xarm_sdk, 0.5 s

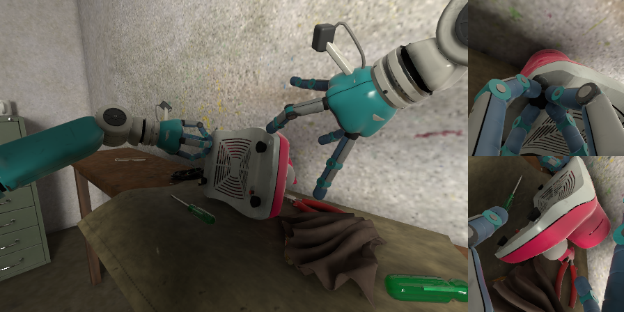R 470 235 194, 15 86 -49, 93 -29 -22, 95, tips 0 -54 123, 92 0 112, 0 54 123, -95 0 110. L 513 511 146, 92 -31 -23, 19 -15 97, 12, tips 0 8 120, 16 0 120, 0 -17 121, -9 0 117. Head 44 12. Camera 146 65 235, 70 68 -21, 69 -72 0
right.set_servo_cartesian([469.8, 235.3, 194.0, -155.8, -57.4, 51.8])
right.set_gripper_position(640)
right.move_thumb(0.0, -54.2, 122.9)
right.move_index(92.1, 0.0, 112.2)
right.move_middle(0.0, 54.2, 123.0)
right.move_ring(-94.9, 0.0, 109.8)
left.set_servo_cartesian([513.0, 511.0, 146.0, 103.3, -4.6, 70.3])
left.set_gripper_position(84)
left.move_thumb(0.0, 8.3, 120.5)
left.move_index(15.7, 0.0, 120.4)
left.move_middle(0.0, -17.5, 120.9)
left.move_ring(-9.1, 0.0, 116.8)
head.move(44.0, 12.1)

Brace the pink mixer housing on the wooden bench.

right.set_servo_cartesian([469.8, 235.1, 193.9, -155.8, -57.4, 51.8])
right.set_gripper_position(638)
right.move_thumb(0.0, -53.8, 123.5)
right.move_index(96.0, 0.0, 108.2)
right.move_middle(0.0, 53.8, 122.7)
right.move_ring(-96.6, 0.0, 108.2)
left.set_servo_cartesian([510.4, 510.9, 145.7, 103.3, -4.6, 70.3])
left.set_gripper_position(0)
left.move_thumb(0.0, -17.7, 98.5)
left.move_index(-19.9, 0.0, 89.3)
left.move_middle(0.0, 21.8, 87.2)
left.move_ring(20.1, 0.0, 91.3)
head.move(43.9, 12.2)
